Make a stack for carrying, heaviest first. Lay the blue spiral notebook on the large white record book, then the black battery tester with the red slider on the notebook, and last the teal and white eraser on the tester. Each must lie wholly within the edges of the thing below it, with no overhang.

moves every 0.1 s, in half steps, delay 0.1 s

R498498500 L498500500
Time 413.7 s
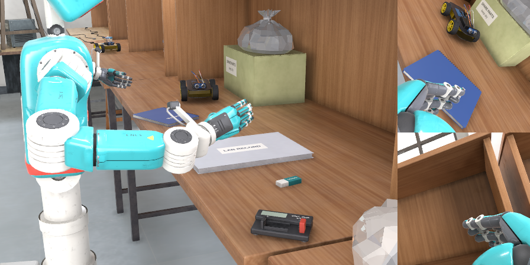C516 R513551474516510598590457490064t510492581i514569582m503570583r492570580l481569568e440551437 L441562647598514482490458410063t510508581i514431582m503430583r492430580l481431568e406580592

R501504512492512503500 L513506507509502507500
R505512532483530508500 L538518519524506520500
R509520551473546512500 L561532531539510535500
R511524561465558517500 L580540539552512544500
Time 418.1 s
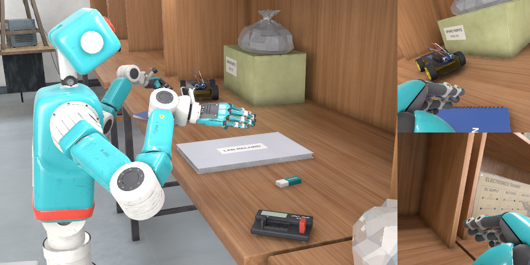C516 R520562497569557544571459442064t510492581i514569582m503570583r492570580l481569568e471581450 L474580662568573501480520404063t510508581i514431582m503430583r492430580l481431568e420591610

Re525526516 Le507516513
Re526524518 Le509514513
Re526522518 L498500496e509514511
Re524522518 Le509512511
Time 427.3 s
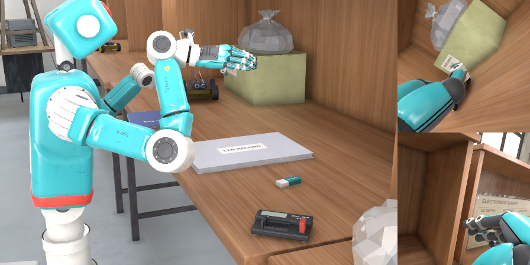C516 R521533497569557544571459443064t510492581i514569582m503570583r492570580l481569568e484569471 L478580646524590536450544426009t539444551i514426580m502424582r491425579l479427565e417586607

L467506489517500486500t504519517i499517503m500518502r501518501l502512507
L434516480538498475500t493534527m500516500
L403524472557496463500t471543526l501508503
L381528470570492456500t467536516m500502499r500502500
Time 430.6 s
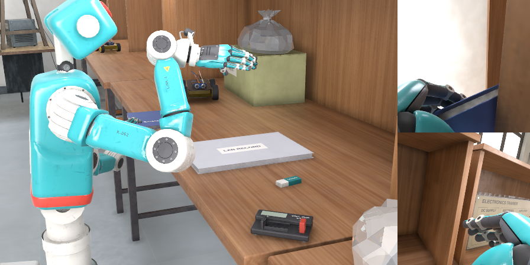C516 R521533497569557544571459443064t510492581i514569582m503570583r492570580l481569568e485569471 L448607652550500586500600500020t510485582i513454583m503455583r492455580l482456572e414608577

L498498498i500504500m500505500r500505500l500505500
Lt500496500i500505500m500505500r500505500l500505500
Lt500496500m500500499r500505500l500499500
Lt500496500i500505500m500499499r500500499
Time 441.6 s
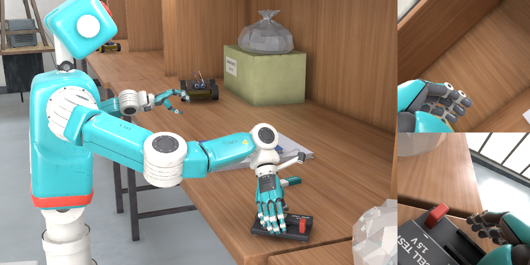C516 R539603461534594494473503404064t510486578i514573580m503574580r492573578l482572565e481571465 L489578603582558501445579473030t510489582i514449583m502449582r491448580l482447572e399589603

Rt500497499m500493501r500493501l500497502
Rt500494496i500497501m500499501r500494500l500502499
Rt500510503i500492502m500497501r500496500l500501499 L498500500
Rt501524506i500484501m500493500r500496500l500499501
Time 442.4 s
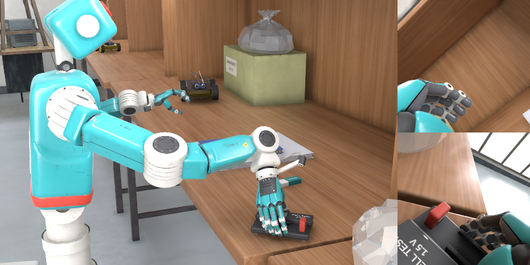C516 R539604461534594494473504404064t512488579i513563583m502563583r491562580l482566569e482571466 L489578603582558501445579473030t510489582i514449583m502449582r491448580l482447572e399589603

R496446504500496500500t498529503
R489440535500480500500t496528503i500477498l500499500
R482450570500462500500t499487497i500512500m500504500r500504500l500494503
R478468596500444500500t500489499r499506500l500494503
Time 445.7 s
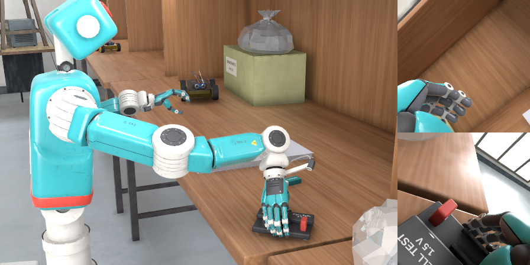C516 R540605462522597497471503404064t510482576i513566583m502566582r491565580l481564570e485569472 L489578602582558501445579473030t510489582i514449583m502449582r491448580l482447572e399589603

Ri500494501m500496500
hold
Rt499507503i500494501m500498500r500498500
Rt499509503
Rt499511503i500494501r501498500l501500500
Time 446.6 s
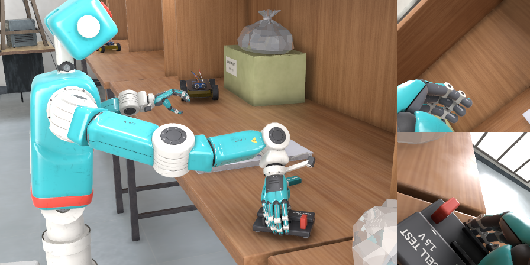C516 R540602462522597497471503404064t512491580i514567583m503566583r492565580l482564570e485569472 L489578603582558501445579473030t510489582i514449583m502449582r491448580l482447572e399589603

R485442558500466498500t497511502i500485502
R478460588500448500500t496512502i500485502m500492500l500498501e495498486
R475480609500438500500t497513502i500484502
R474492619500432500500t497515502i500483502
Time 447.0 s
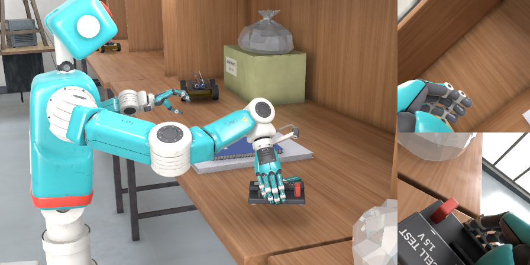C516 R538592476523597503498503400064t511491580i514566583m502566583r492565581l482563571e484567469 L489578602582557501445579473030t510489582i514449583m502449582r491448580l482447572e399589603

R475494623502430502500t498517502i500482501m501491500l499498501
R475494623502430502500
R476494621500430500500t498519502i500480501m501490500r501494500l499497501
R476494621500430500500e512500543
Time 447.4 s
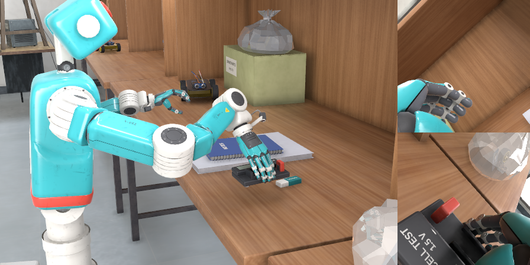C516 R533591502518597513547503412064t511491581i514566583m503566583r492565581l481562571e485569472 L489578603582558501445579473030t510489582i514449583m502449582r491448580l482447572e399589603

R476492621502430500500t498521502i500478501m500489500l500498501e512496549
R477492623502430500500t498523502i499477501m500488500r500493501l501500500e511492553
R477494623500430500500
R476494621500430500500t498525502i499476501m500487500r500492501l500498501
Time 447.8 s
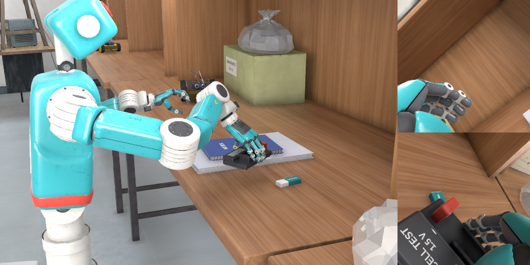C516 R529590528510597520584503445064t511491581i514566583m503566583r492565581l482562571e487568482 L489578603582557501445579473030t510489582i514449583m502449582r491448580l482447572e399589603

R476492621502430500500
R478492620502430500500
R478492620500430500500r501494500l501500500
R478496616500436500500
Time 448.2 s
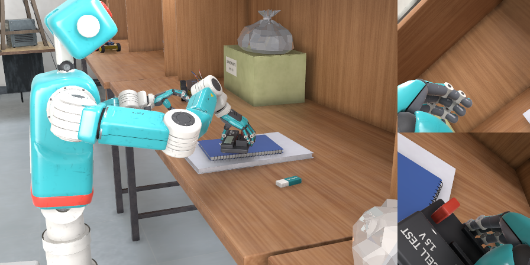C516 R524589553498597522600503493064t511491581i513566583m502565583r491564581l481561571e488567495 L489578603582558501445579473030t510489582i514449583m502449582r491448580l482447572e399589603

R479504606502444500500
R483518584502460500500i500475500r500493501l499499500e476484570
R487534557502480500500e479486554
R493528531e483492536
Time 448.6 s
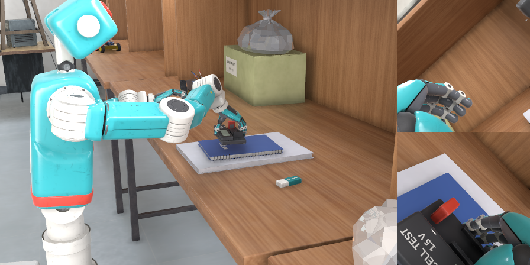C516 R520592574490598520596504528064t511491581i513566583m502565583r492564581l482561571e484564511 L489578603582557501445579473030t510489582i514449583m502449582r491448580l482447572e399589603

Rl500501500
R496500498
hold
hold
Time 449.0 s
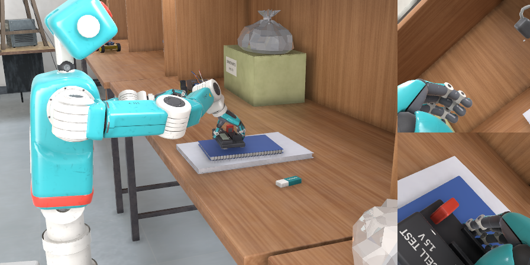C516 R520594577490597521596503528064t511491581i513566583m502565583r491564581l481562571e483563515 L489578603582557501445579473030t510489582i514449583m502449582r491448580l482447572e399589603

Rr501494500l500498501
R497498494
R497498492
hold
hold
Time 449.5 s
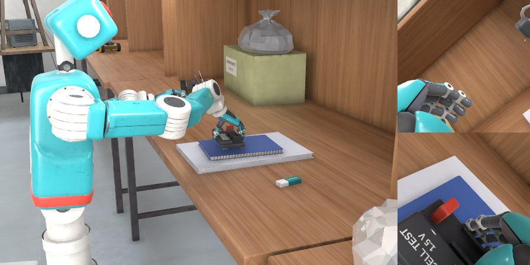C516 R520595577490597521596503528064t511491581i514566583m502565583r492564581l481561571e483563515 L489578603582557501445579473030t510489582i514449583m502449582r491448580l482447572e399589603

Rr500493501l501500500
hold
R495500494
R494512497
R494522497i500475500l499499500e498502504
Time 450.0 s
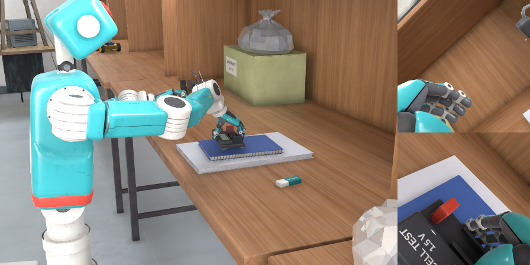C516 R520595577490597521596503528064t511491581i514566583m502565583r491564581l482561571e483563515 L489578603582557501445579473030t510489582i514449583m502449582r491448580l482447572e399589603

hold
hold
R498502496
hold
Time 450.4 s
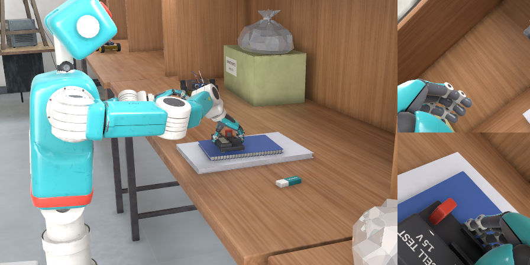C516 R520598577491597521596503528064t511490580i514565583m503565583r492564581l482562570e483564514 L489578603582557501445579473030t510489582i514449583m502449582r491448580l482447572e399589603

hold
R498498496500500500500
hold
hold
Rt499527502m500489500r501494500
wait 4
Rt497523502i500479501m501490500
R498500496t499509502i500492501m500496500r500498500l500499501
R498502496t500499500i500501500m500501500r500501500l500501500
Rt500497499i500502499m500503500r500503500
Rt500496499i500504499m500504499r500505500l500504498
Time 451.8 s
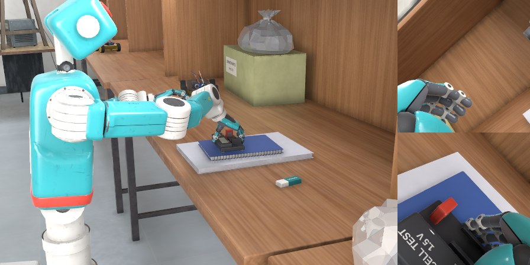C516 R520598577491597521596503528064t512489580i514567583m503566583r492565581l482563570e483564515 L489578603582557501445579473030t510489582i514449583m502449582r491448580l482447572e399589603

Rt499493496i500513492m500514493r500514494l499515490
Rt499489491i500515491m500512493r500512494l499517486
Rt498491491i500510493m500511493l499511491
Rt498497497r500506496
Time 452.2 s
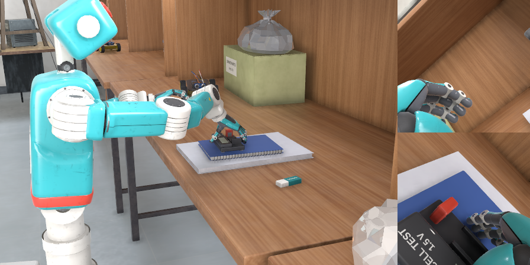C516 R520598577491597521596503528064t511480576i514578577m502577578r492577577l482575563e483564515 L489578603582558501445579473030t510489582i514449583m502449582r491448580l482447572e399589603

Rt497502501l499502498
Rt500503503
Rr500501499
hold
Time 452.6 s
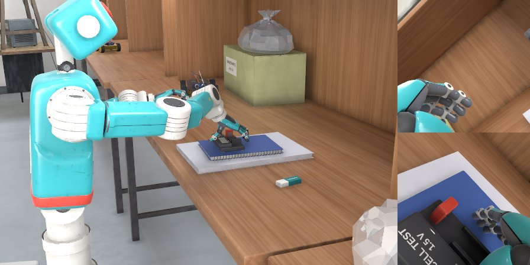C516 R520598577491597521596503528064t509479573i514582574m502582575r492583573l481580559e483564515 L489578603582557501445579473030t510489582i514449583m502449582r491448580l482447572e399589603

hold
Re498494502
hold
hold
R497466490e506476499
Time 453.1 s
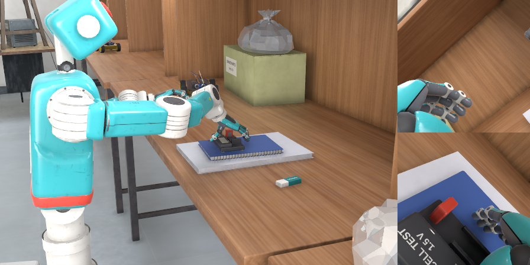C516 R520598577491597521596503528064t510479574i514582574m502582575r492583572l480580558e483563515 L489578603582557501445579473030t510489582i514449583m502449582r491448580l482447572e399589603

R502436480502504500500
R519438442504520498500
R534460405506534497500
R544476384508542497500
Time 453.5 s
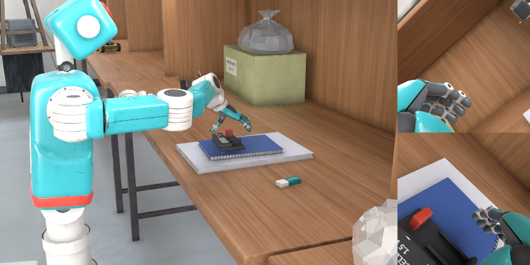C516 R522589572493597522597502523064t510479574i514582574m502582575r492583572l480580558e486558509 L489578603582557501445579473030t510489582i514449583m502449582r491448580l482447572e399590603

R546482380508544495500e514494410
R546486380508546495500
R546488380508550495500
R548496379510558495500
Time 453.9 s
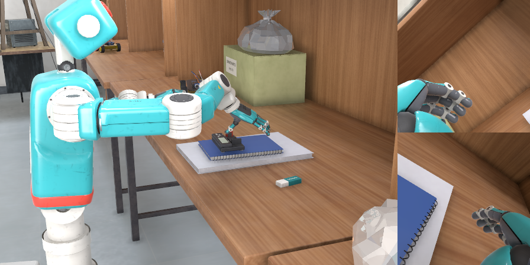C516 R532584548504596529600499491064t510479574i514582574m502582575r492583572l480580558e489556490 L489578603582557501445579473030t510489582i514449583m502449582r491448580l482447572e399589603

R550506383509568493500
R546524404511580493500
R540540430513588493500e502520520
R532548455513586493500e504520544
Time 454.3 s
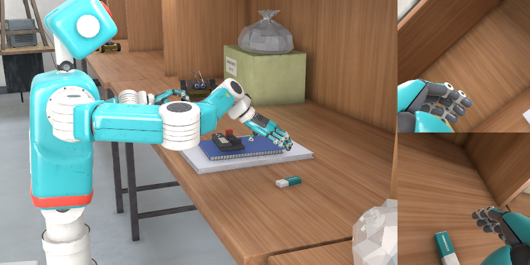C516 R543586524522593530583497445064t510479574i514582574m502582575r492583572l480580558e489559480 L489578603582558501445579473030t510489582i514449583m502449582r491448580l482447572e399589603

R524546474511574491500e503520556
R511528487507544493500
R501510494502516498500
hold
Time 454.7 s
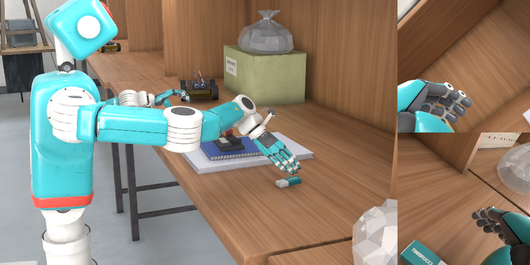C516 R549595518540589521546500411064t510479574i514582574m502582575r492583572l480580558e489563488 L489578603582558501445579473030t510489582i514449583m502449582r491448580l482447572e399589603

R498498498500500500500
R498498498
hold
Rt500501501i499499502m500495502r500499500
Rt500505504i498495505m500476503r500484505l501495505
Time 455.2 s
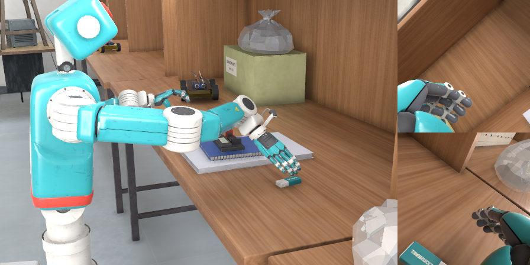C516 R549595518540589520545500411064t510479574i514582574m502582575r492583572l480580558e489563489 L489578603582557501445579473030t510489582i514449583m502449582r491448580l482447572e399589603

Rt501509506i497490507m501455490r500457498l502475512
Rt502511506i497488506m501455477r501449481l505452501
Rt500509504m501471472r502462470l505452479
Rm500489482r501484475l503471471
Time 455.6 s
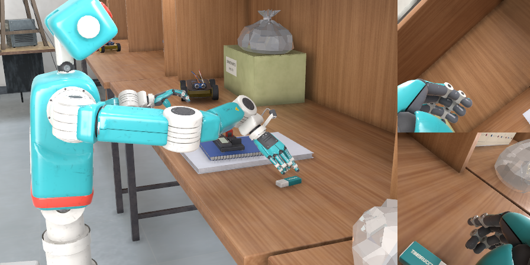C516 R549595518540589520545500411060t511487579i511573580m503540568r492542571l483555570e489563489 L489578603582557501445579473030t510489582i514449583m502449582r491448580l482447572e399589603

Rm501497493
Rm500499498r500499496l501500492
R498502498t500505501i500493501r500500496l500500497
R502522502500502500500t500514501i500485501
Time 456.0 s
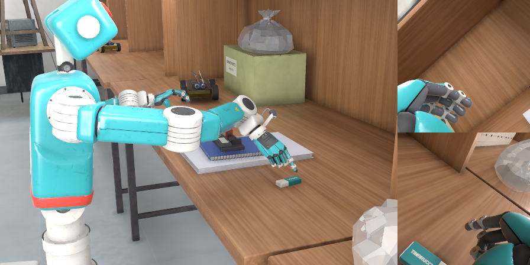C516 R549595518540589520545500411047t510492581i510570582m504529550r493526546l486526541e489563489 L489578603582557501445579473030t510489582i514449583m502449582r491448580l482447572e399589603

R508544505t500514501i500485501l500500499
R510548505500502500500t500512500i500488500
R508540503t500508500i500488500
R502522500t500507500i500488500
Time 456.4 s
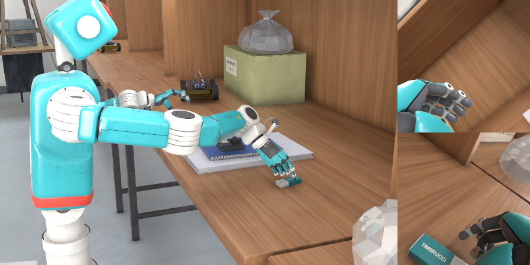C516 R551602519540589520544500410025t510506582i510554583m504529549r493527543l486526539e488566493 L489578603582558501445579473030t510489582i514449583m502449582r491448580l482447572e399589603

R498506498t500507500i500489500
Rt500509500i500494500
hold
Rt500506498i501492497m500500499
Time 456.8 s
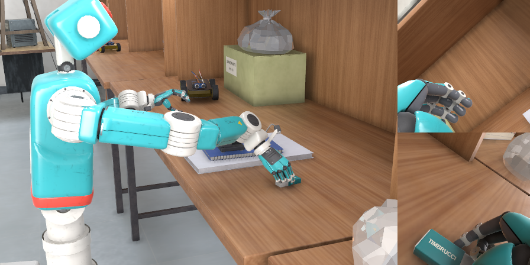C516 R552605519541589520544500410013t510513583i510543583m504529549r493527543l486526539e488567496 L489578603582557501445579473030t510489582i514449583m502449582r491448580l482447572e399589603

Rt501510497i503485494m500500498r500500498l500500498
Rt501514495i503482492l501500498
Rt502516496i502485494m500500498
Rt502518495i500484494m500500498r500500498l501500498
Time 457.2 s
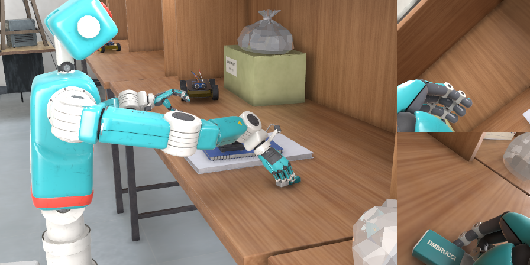C516 R552605519540589520544500410011t510513582i513540582m504529548r493527542l486526538e488567496 L489578603582558501445579473030t510489582i514449583m502449582r491448580l482447572e399589603

Rt503518495
Rm500500498r500500498
Rt507517495i494484492r500500498l500500498
Rt510514496m500500498
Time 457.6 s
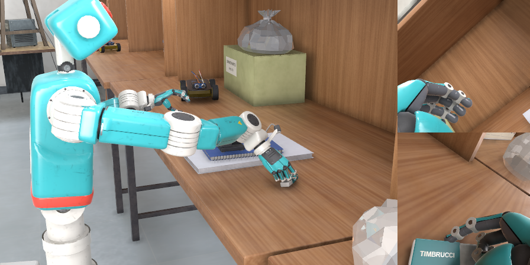C516 R552605519540589520544500410008t506516581i521538583m504529546r493526540l486526536e488567496 L489578603582557501445579473030t510489582i514449583m502449582r491448580l482447572e399589603

Rt510512497i494486493r500500498
Rt507512497i500489496m500500498r500501499l500501499
Rt499511498i501492498
Rt496511498i501493498
